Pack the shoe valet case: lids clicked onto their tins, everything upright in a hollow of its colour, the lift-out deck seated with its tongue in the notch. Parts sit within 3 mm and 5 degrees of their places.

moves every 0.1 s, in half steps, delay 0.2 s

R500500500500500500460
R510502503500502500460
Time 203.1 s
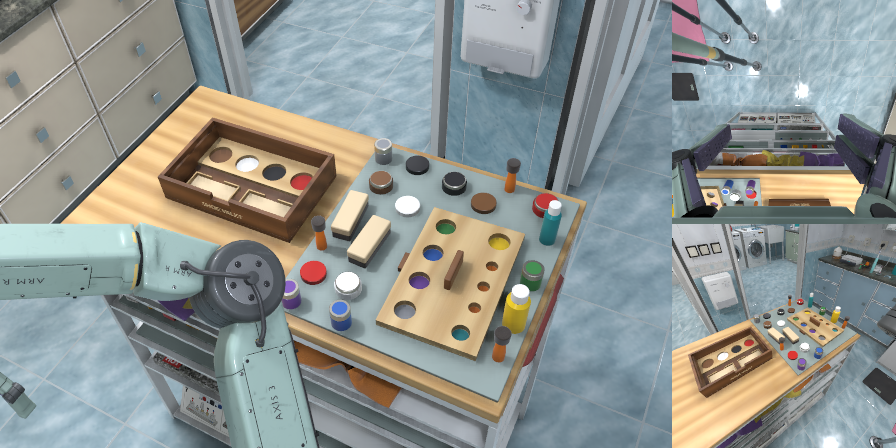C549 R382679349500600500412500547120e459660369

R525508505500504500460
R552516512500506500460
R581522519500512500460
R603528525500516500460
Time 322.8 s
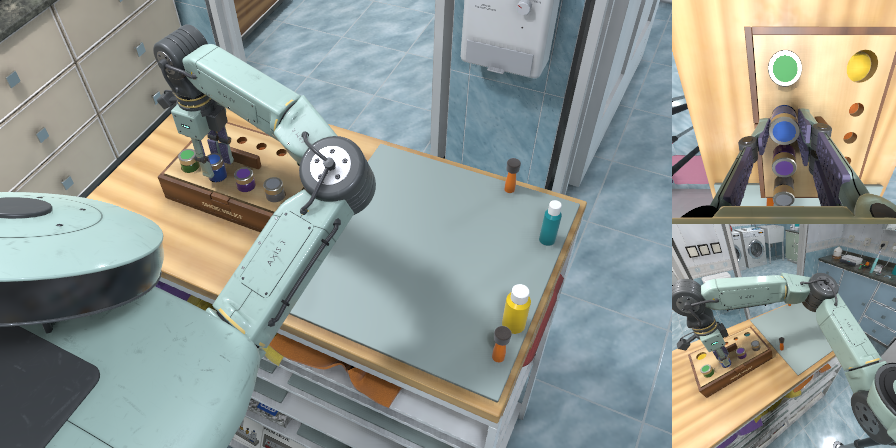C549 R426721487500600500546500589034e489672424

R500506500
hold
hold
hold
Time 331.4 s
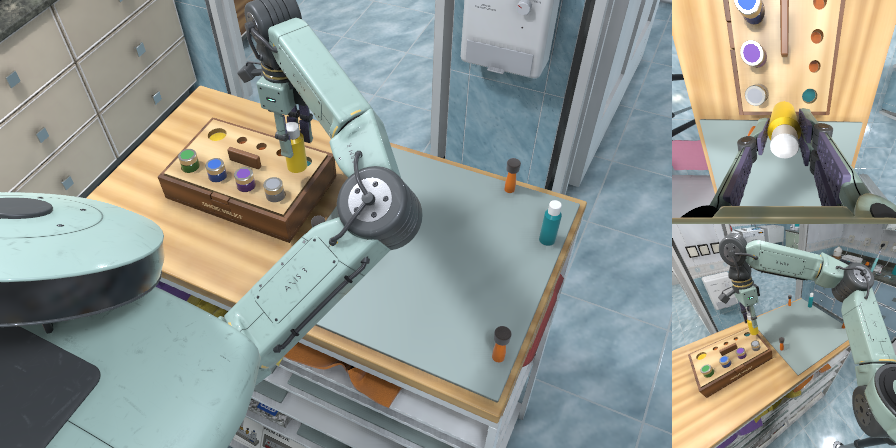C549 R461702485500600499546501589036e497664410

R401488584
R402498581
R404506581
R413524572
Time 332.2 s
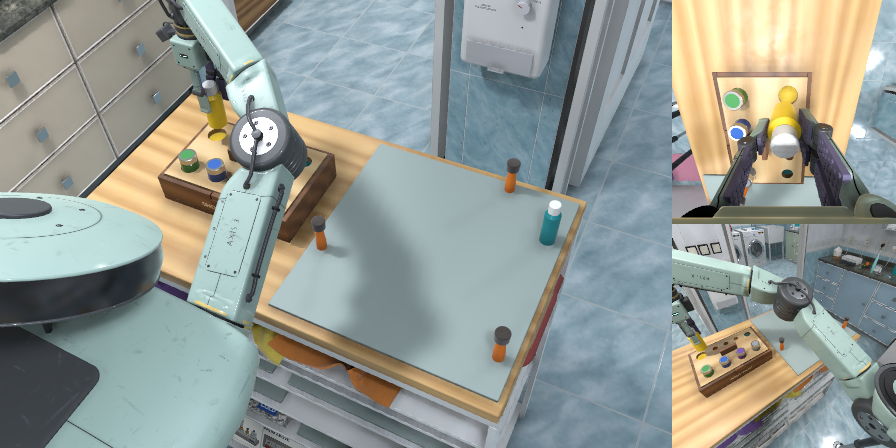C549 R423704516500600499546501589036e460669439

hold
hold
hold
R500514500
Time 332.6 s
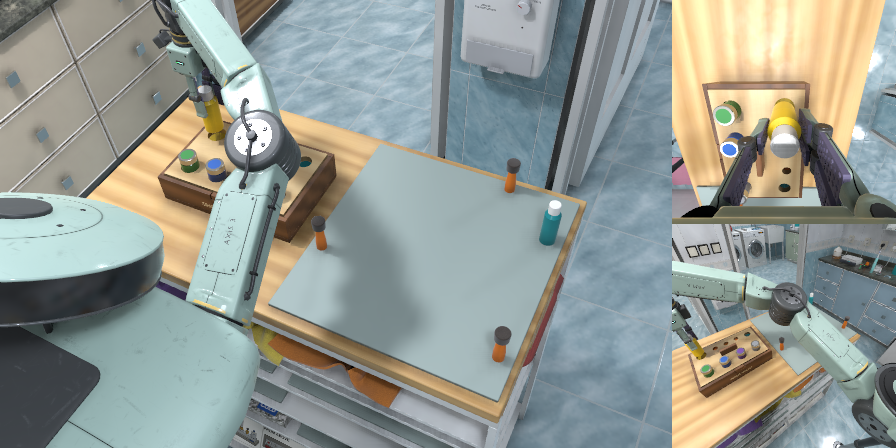C549 R422708517500600500546500589036e461671439

R500528500
R500530502
R502524500
R502518500
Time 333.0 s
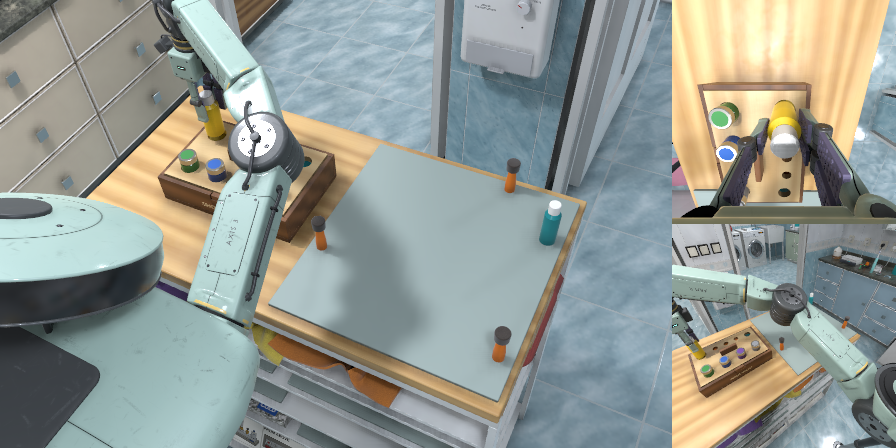C549 R422712517500600500546500589036e462672439

R500514500
R498510500
R500506500
hold
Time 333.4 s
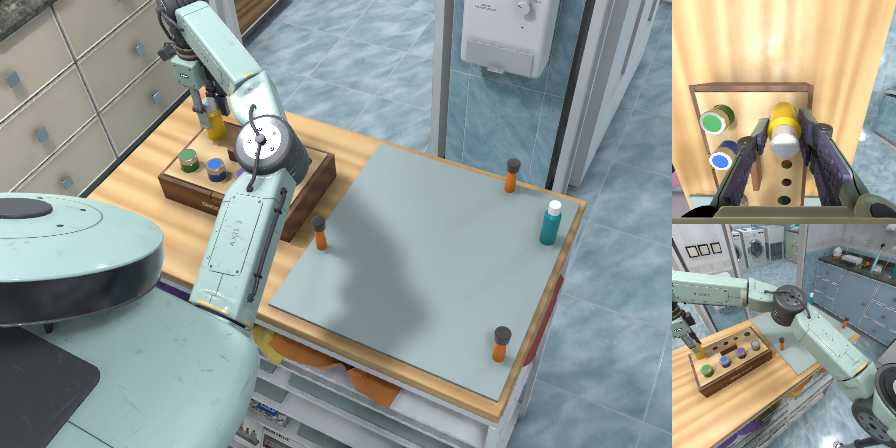C549 R422716517500600500546500589036e464674440

hold
hold
R500500500500498500511
hold
R500500500500500500500
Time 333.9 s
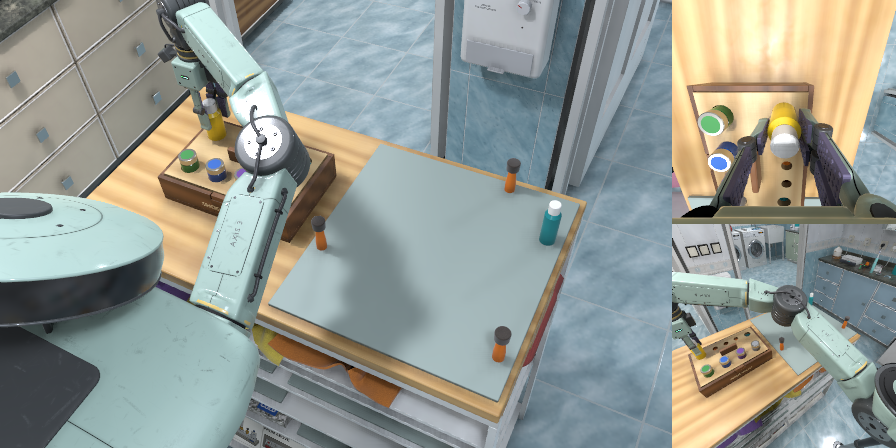C549 R422716517500600500546500589036e464674440

hold
hold
hold
hold
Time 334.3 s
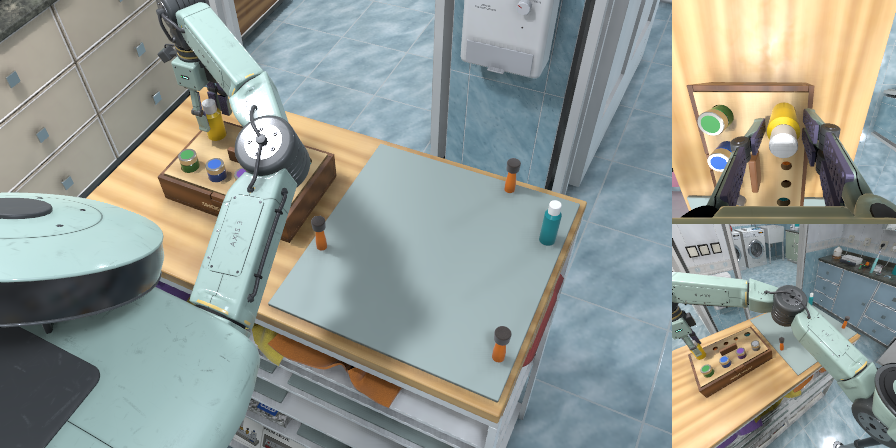C549 R422716517500600500546500589047e464674440

hold
R500484500
R500466498
R500438498
R505424493
R523436471
R542458447
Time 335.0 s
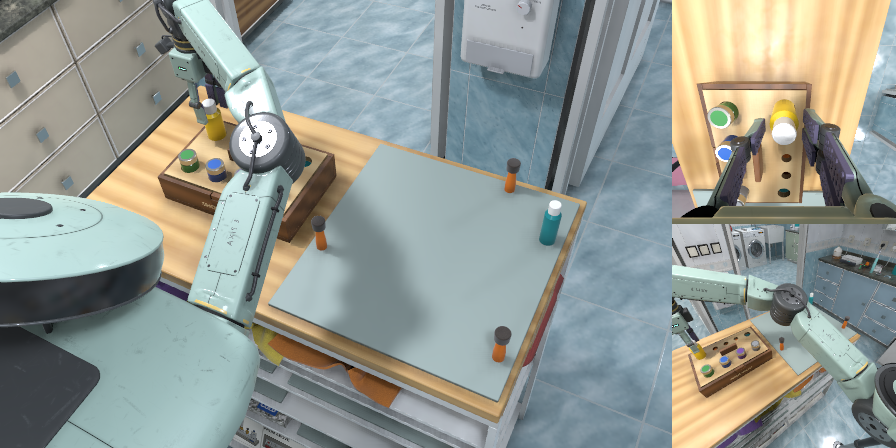C549 R422707517500600500546500589047e460669439

R564486426
R573506413
R578518407
R580520405
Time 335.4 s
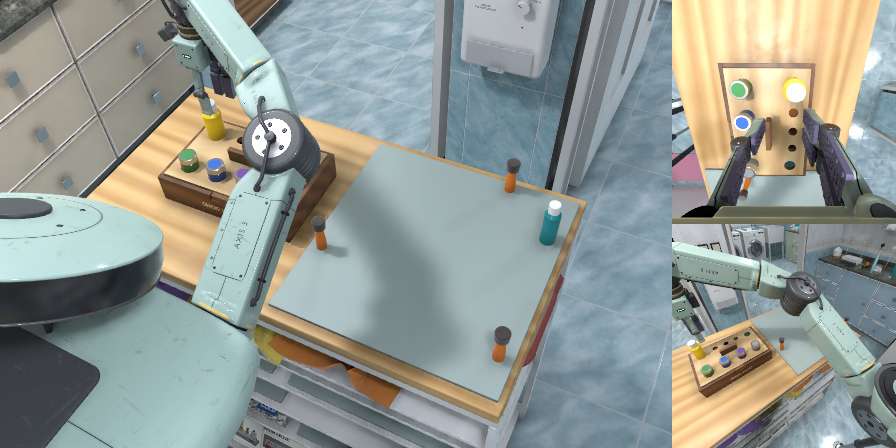C549 R432700505500600501546499589047e478664427

R578520405
R580522405
R576524407
R576524407
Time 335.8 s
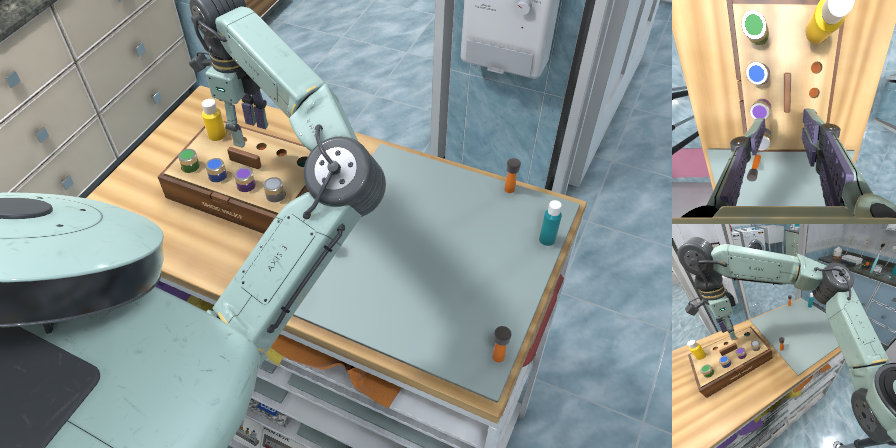C549 R448704485500600501546499589047e498665408

R578526405
R576530409
R571534416e543524403
R557534431
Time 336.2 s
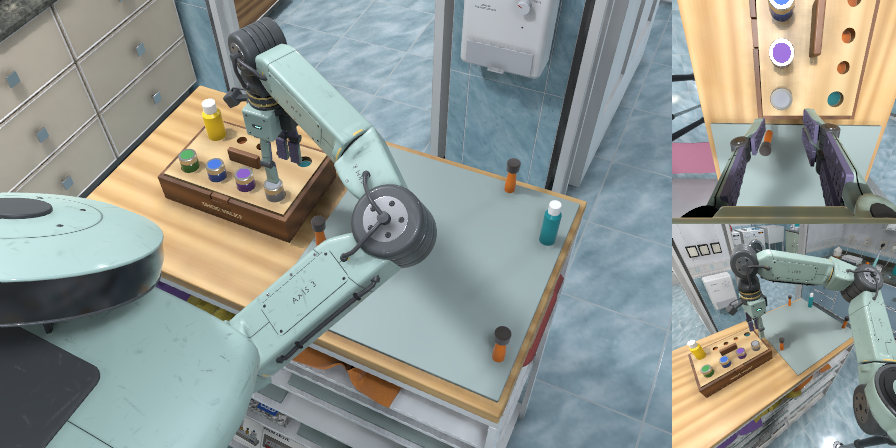C549 R465709465500600501546499589047e512669387

R535530456
R519526476
R509516491
hold
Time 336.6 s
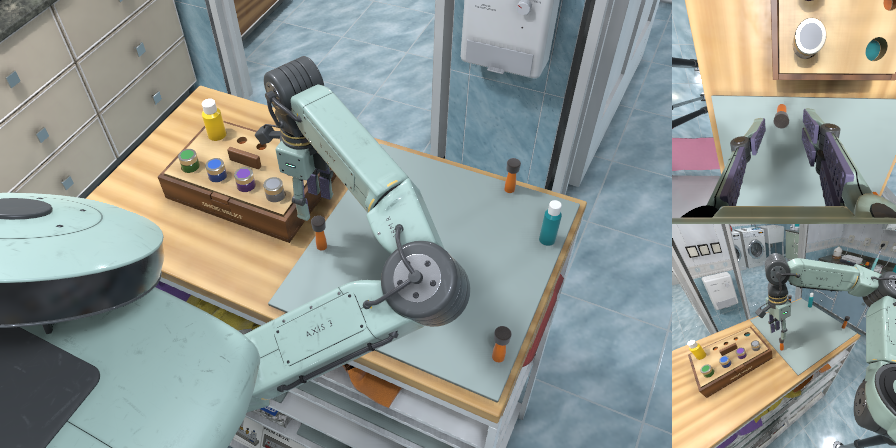C549 R475715453500600501546499589047e517673374

hold
hold
R500518500500500500491
R500536500
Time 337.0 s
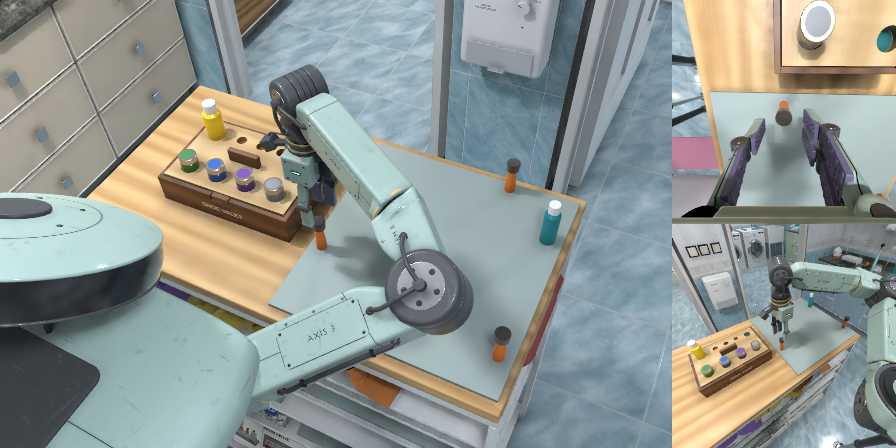C549 R475717452500600500546500589047e517674374

R500542500
R500534500
R500524500
R502516498
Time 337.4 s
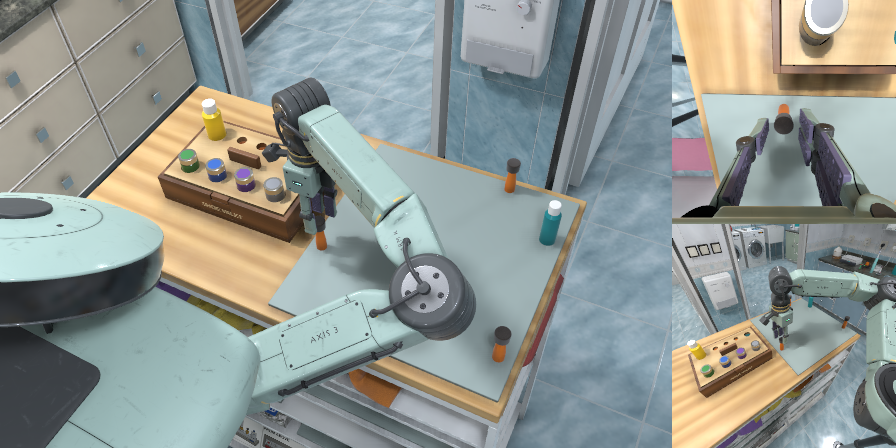C549 R475724452500600500546500589038e518677374

R500508498
hold
hold
hold
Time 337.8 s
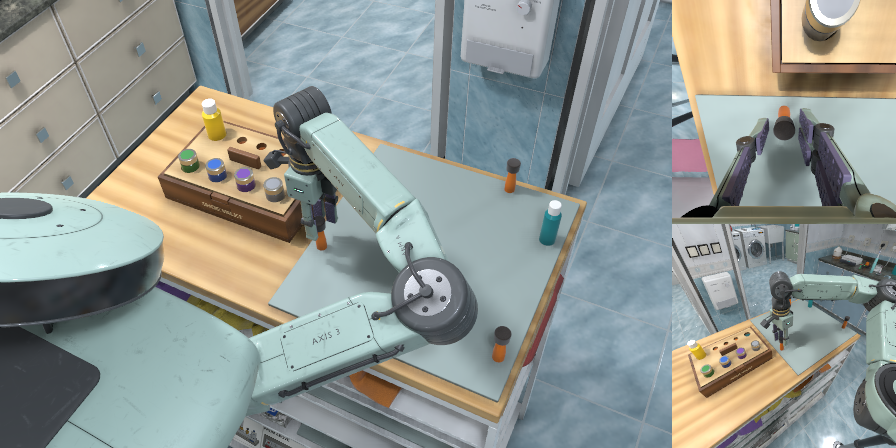C549 R475727452500600500546500589038e519678373

R500500502500500500462
hold
R500500500
hold
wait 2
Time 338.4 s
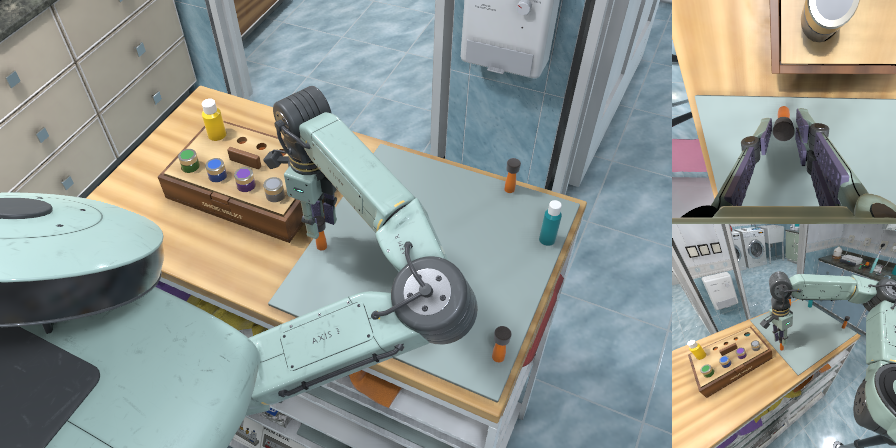C549 R475727452500600500546500589024e519678373

hold
hold
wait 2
R500484500
R500464500
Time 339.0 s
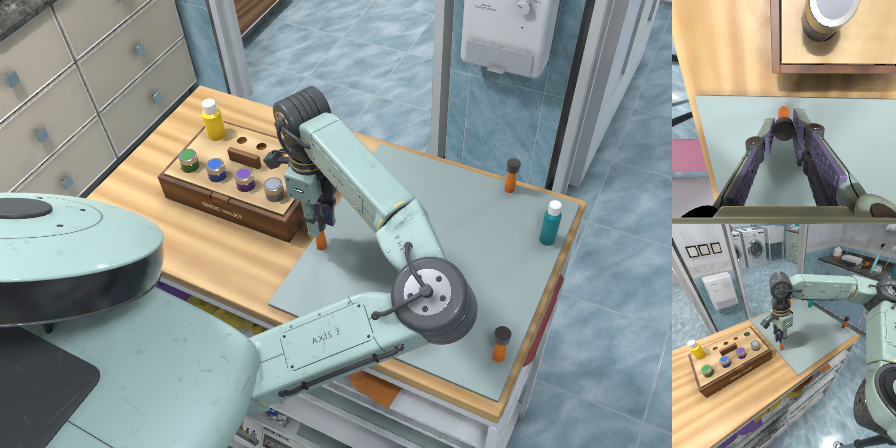C549 R475727452500600500546500589023e519678373

R496432504
R491410513
R476404537
R459418561
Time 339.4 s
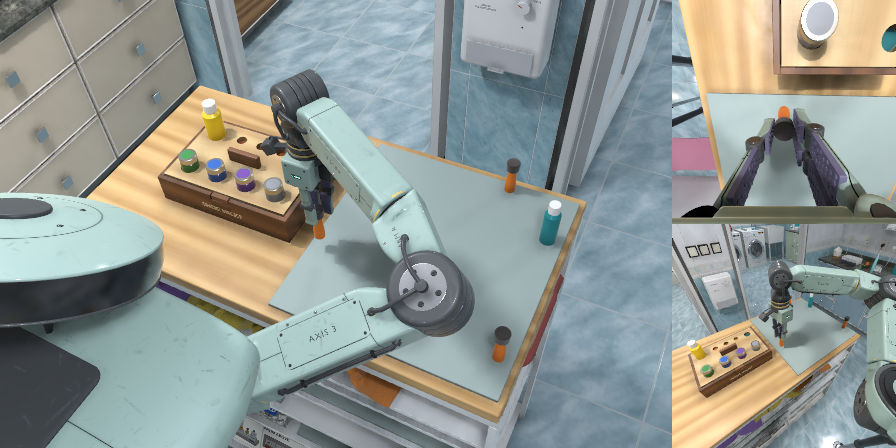C549 R475713453500600500546500589023e516672375

R445438583
R438458593
R433474600
R429486603
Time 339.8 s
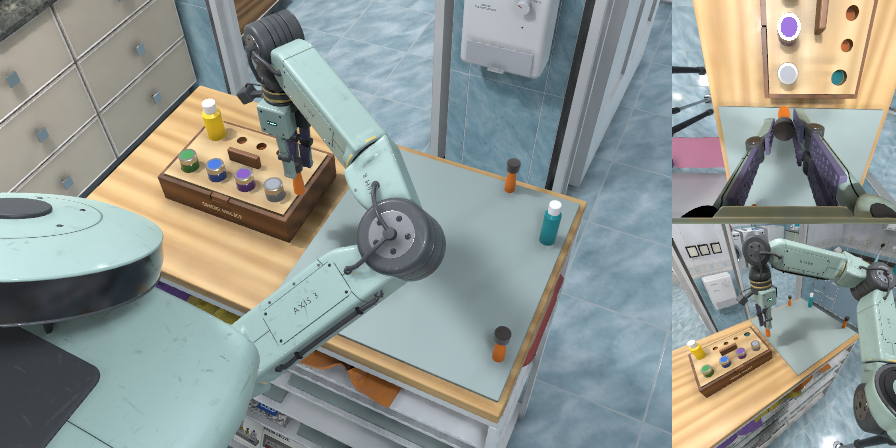C549 R464699469500600499546501589023e506663393

R429496603
R431502602
R431510602
R431516602
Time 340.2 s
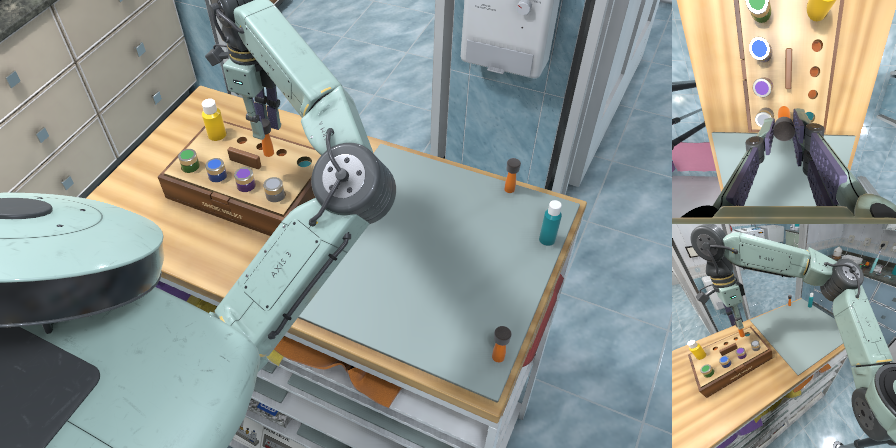C549 R450697490500600499546501589023e491662415

R438528591
R454538572
R473540545
R486534522
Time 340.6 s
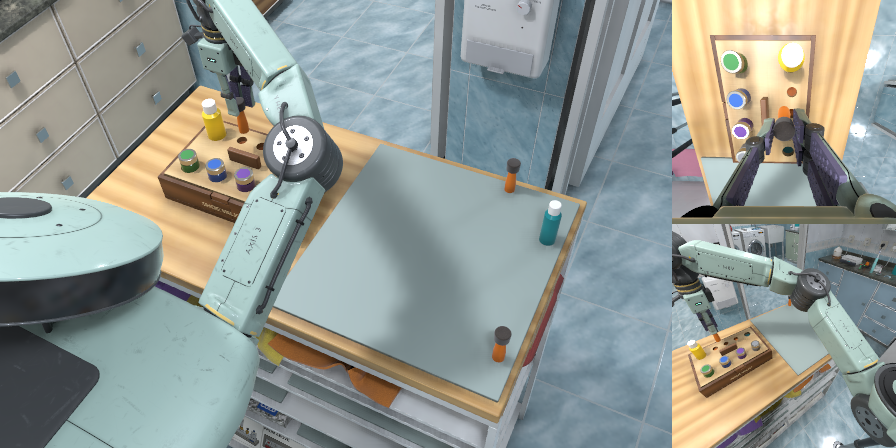C549 R437702509500600499546501589023e474667431

R497520506
hold
hold
hold
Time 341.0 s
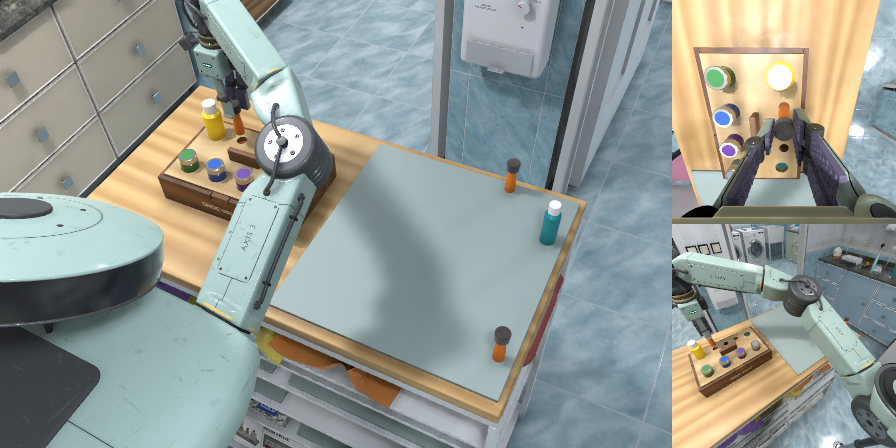C549 R435706512500600500546500589023e473669433

R500516502
R500528502
R500532500
R500524498
R500518500
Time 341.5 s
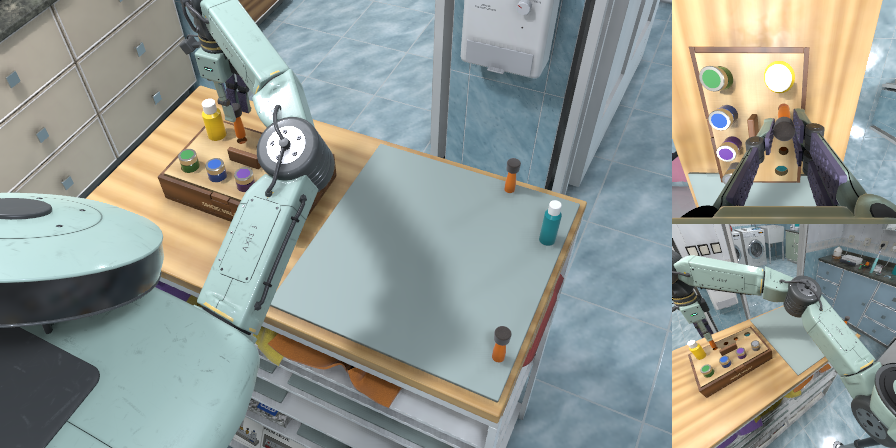C549 R435710512500600500546500589023e474671433

R500514500
R500512500
R500508500
hold
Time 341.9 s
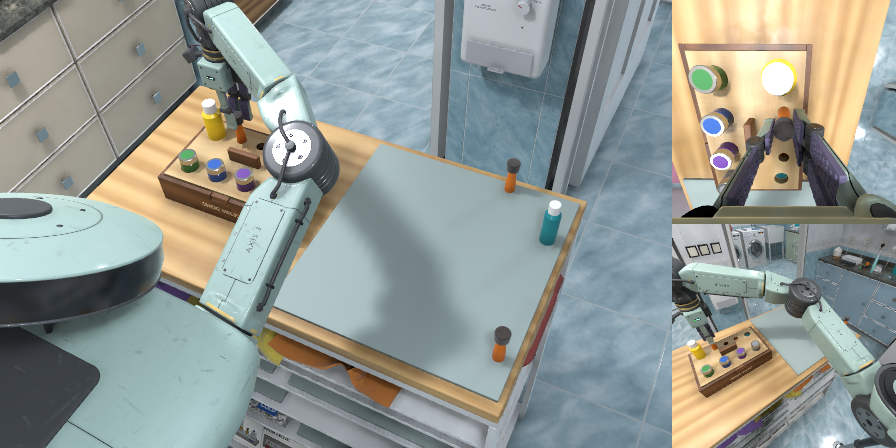C549 R435714512500600500546500589023e476672433

hold
R500502500500500500515
hold
hold
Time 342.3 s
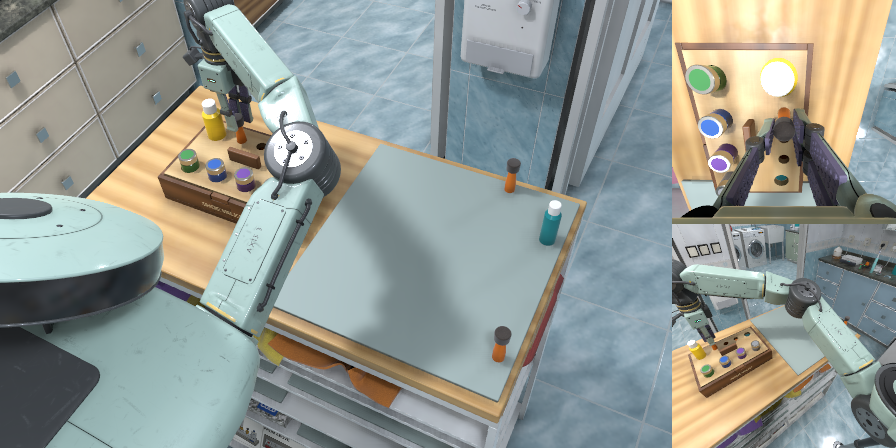C549 R435715512500600500546500589023e476672433

hold
hold
hold
hold
